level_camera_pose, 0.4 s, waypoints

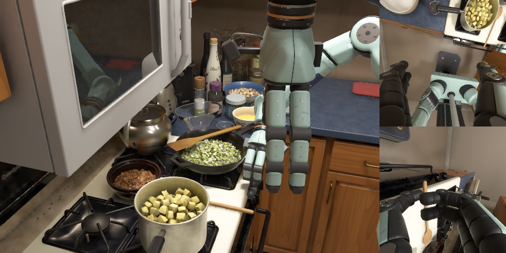R 169 660 874, -30 54 -78, -18 -84 -52, 6, tips 0 -55 172, 15 -27 129, -15 -27 129. L 127 284 483, 0 100 0, 7 0 100, 152, tips 0 92 177, 15 -91 178, -15 -91 178. Camera 743, -1 47 88, 100 1 0
R542665469470554422482416448006t500500500i500500500m500500500 L532571371500600500507500600152t500500500i500500500m500500500

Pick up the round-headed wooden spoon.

R539677461t500501500i500501491m500501491
